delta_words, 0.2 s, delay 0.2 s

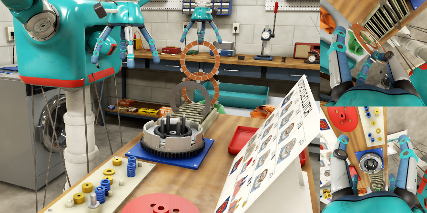R -78 92 719, -1 100 0, -24 -1 97, 126, tips 0 -73 123, 72 0 123, 0 72 123, -72 0 123. L 163 80 1236, 0 100 -4, -35 -3 -94, 0, tips 0 5 122, 77 0 121, 0 -5 122, -76 0 122. Base. Camera 1242, 0 28 96, 100 -2 0

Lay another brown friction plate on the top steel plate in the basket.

R right 0 L left 12 up 37 near 33 tipnear 20 ccw 5 tipleft 6 open 1t500475479i499500501m500534467r501500500 B500500500
